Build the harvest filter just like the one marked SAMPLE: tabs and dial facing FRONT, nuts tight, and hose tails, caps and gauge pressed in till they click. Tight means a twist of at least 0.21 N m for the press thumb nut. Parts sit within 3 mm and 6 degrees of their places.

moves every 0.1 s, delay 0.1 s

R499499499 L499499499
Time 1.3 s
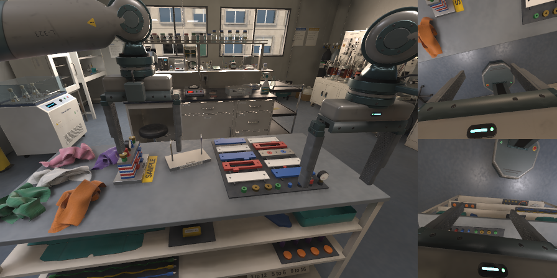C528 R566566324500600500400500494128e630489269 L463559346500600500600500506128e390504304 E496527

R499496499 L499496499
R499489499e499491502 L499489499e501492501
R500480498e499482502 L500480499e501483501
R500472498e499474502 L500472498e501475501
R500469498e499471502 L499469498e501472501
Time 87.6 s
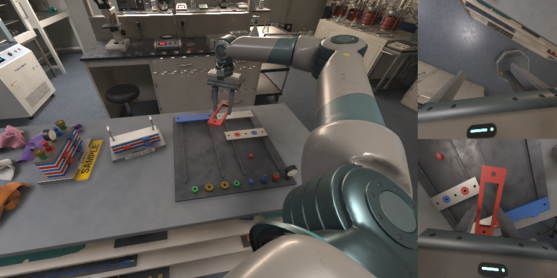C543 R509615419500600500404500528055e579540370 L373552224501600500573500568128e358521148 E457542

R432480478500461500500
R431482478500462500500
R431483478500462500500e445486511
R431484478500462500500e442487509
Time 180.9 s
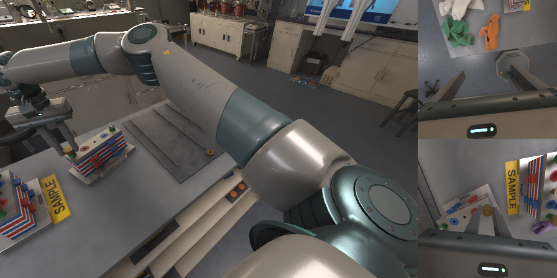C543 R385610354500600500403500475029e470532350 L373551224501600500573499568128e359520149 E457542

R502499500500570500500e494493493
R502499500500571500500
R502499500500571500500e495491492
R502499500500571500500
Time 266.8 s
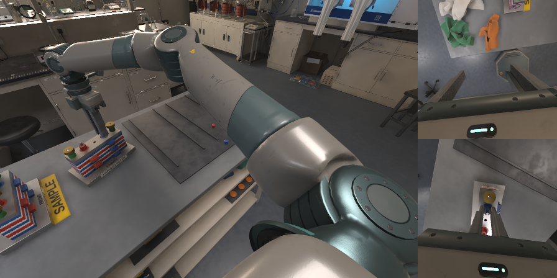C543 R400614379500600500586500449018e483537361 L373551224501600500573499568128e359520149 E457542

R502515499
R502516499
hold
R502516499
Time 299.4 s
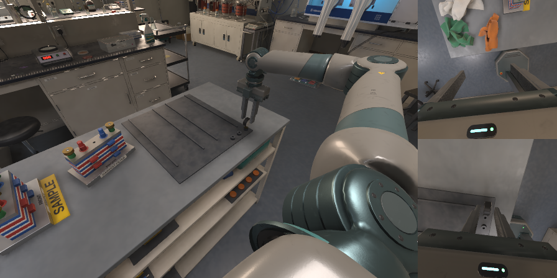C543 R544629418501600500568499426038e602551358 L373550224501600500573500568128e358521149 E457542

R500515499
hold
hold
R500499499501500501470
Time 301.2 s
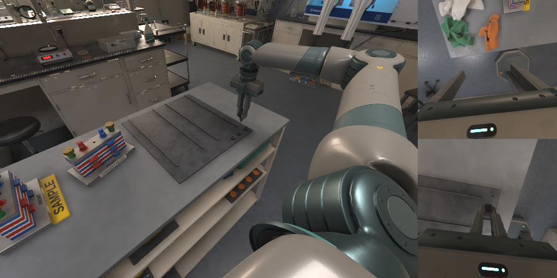C543 R531617415500600501571501430017e598546361 L373550224501600500573500568128e358520149 E457542

R434475477500496500500
R433478476e455477521
R432481476499497500500e452477520
R431482476500497500500e448476519
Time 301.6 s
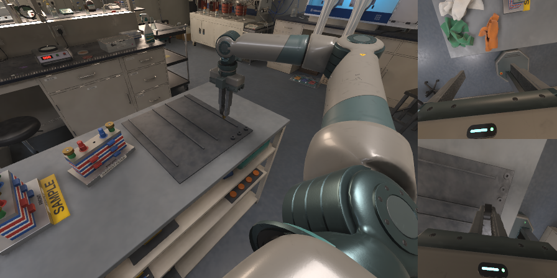C543 R510610408500600500574500432017e585539367 L373551224501600500573500568128e358521149 E457542

R431484475500497501500e447478517
R431485476500497501500e445479515
R431486476500497501500
R431486476500497501500
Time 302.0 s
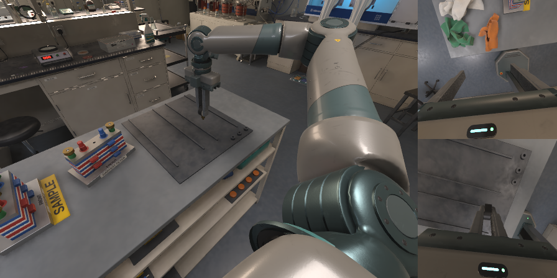C543 R488605401500600500576500435017e568532372 L373551224501600500573500568128e358521149 E457542

R430487476500497501500
R430488475500497500500e435485506
R430489476e432486503
R431490476500497500500e432485499
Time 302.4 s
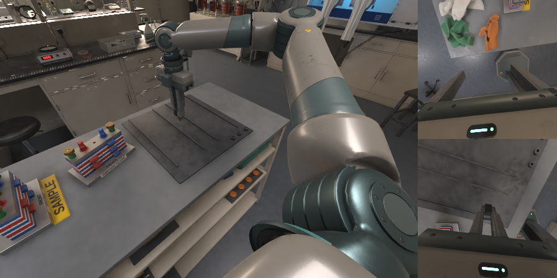C543 R465602393501600500578500437017e548527375 L373551224501600500573500568128e358521149 E457542

R431491476
R431491476500497501500
R431492476500497501500
R431492476500497501500e431497488
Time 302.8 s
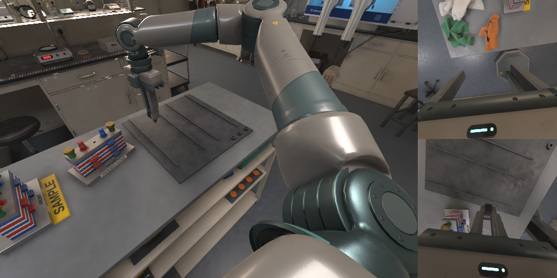C543 R443599386501600500580499440017e527524374 L373551224501600500573500568128e359520149 E457542

R431493476500497501500e430497484
R430493476501497501500e430499480
R430494476501497501500e429502476
R431495476501496501500e429506473
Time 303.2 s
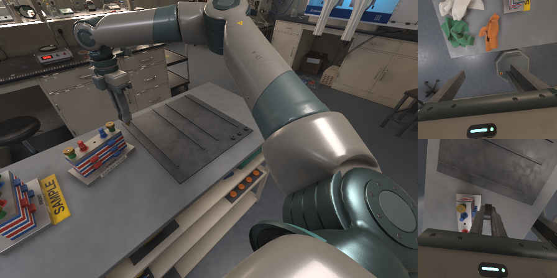C543 R420597379501600500582499442017e505523368 L373551224501600500573500568128e359521149 E457542

R433497476500496501500e430510470
R436499478500495501500e433510466
R449501482501495501500e445513471
R464503487501495501500e460511477
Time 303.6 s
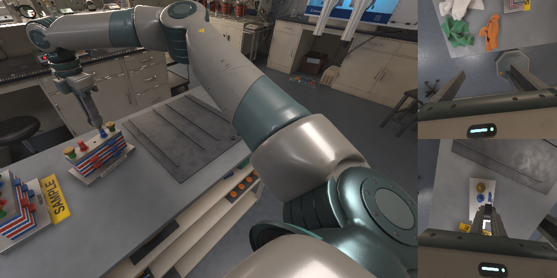C543 R399597372501600499584499447017e484526358 L373551224501600500573499568128e359520149 E457542

R481502493
hold
hold
hold
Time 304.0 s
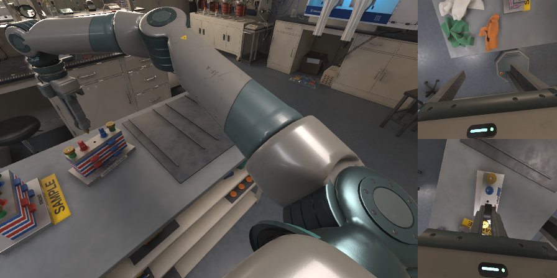C543 R394597370500600500586500449017e479527356 L373551224501600500573499568128e359520149 E457542

hold
hold
hold
hold
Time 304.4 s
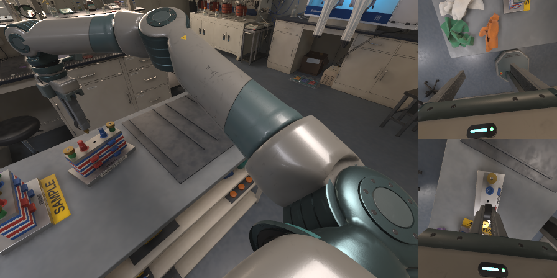C543 R394598370500600500586500449017e479527356 L373551224501600500573499568128e359520149 E457542

R503499501
hold
R503499501
hold
hold
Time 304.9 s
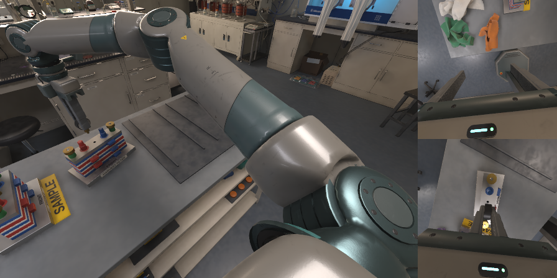C543 R394598370500600500586500449017e479527356 L373551224501600500573499568128e359520149 E457542

R503501501
R504504501
R504509501
R504514501
R503520500
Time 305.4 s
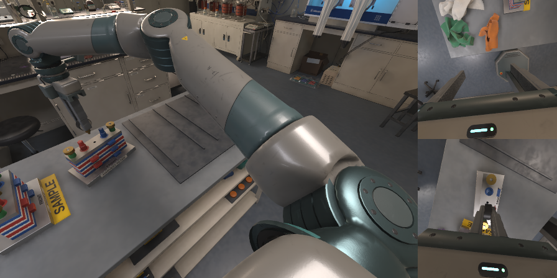C543 R395599371500600500586500449017e480529357 L373551224501600500573499568128e359520149 E457542

R502524500
R502523499
R502520500
R502516500
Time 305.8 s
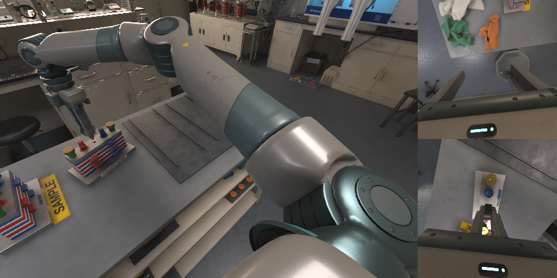C543 R395607371500600500586500449017e480533358 L373551224501600500573499568128e359520149 E457542

R502516500e495508499
R501515499
R502515499
hold
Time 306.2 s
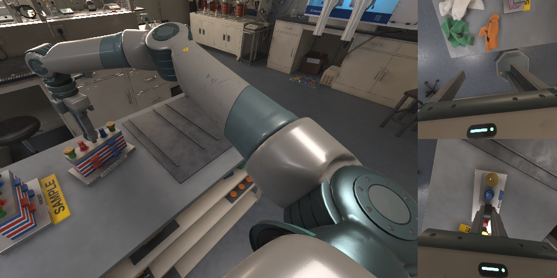C543 R395611371500600500586500449017e479534358 L373551224501600500573499568128e359520149 E457542

R503512500
hold
hold
R503508500
R503504500
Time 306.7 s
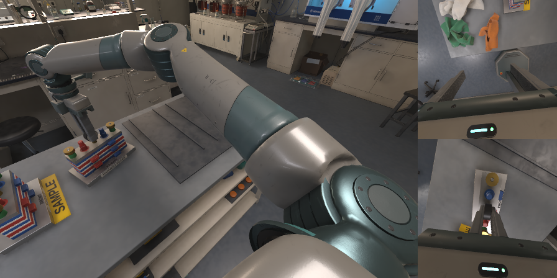C543 R394611372499600500586501449017e479534359 L373551224501600500573499568128e358521150 E457542

R503501500
R503499500
R503498500
R503497499
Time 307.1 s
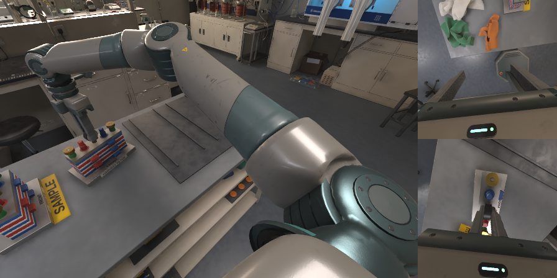C543 R395611371499600500586501449017e480534358 L373551224501600500573499568128e359520149 E457542

hold
hold
R503497499500500500513
hold
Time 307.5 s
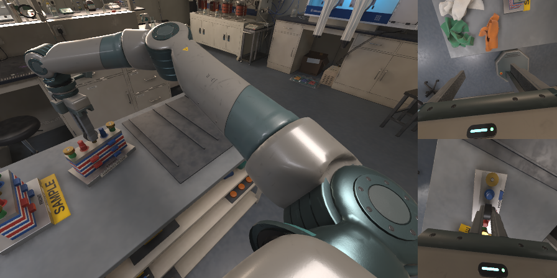C543 R395611371500600500586501449030e480534358 L373551224501600500573499568128e359520149 E457542

hold
R501499500
R501498500500500500540
R501491500
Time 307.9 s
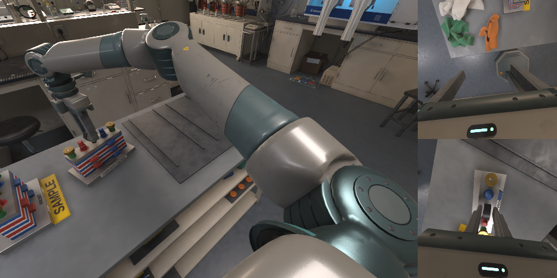C543 R395611371500600500586501449059e480534358 L373551224501600500573499568128e359520149 E457542

R502482500
R503468499
R505459496e500480495
R512456486e509473498
